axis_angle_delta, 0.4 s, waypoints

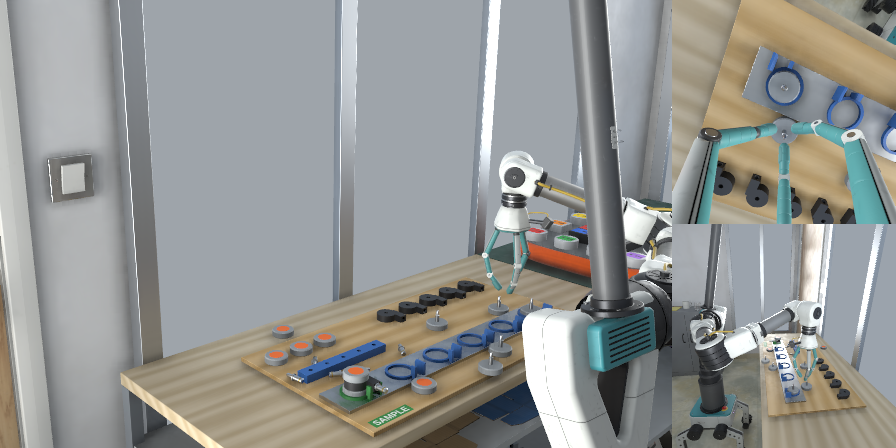R 591 -420 82, 0 1 -100, 1 100 1, 23, tips 0 -17 199, 15 9 200, -16 9 200. Base. Camera -555 967 742, 77 -58 -28, -60 -80 1

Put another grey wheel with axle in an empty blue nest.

position: 1.4 0.8 0.0; rotation: -0.90 -0.44 0.04 0.9; gripper: 2.3; thumb: 0.0 0.0 0.0; index: 0.0 0.0 0.0; middle: 0.0 0.0 0.0
base: 0.0 0.0 0.0
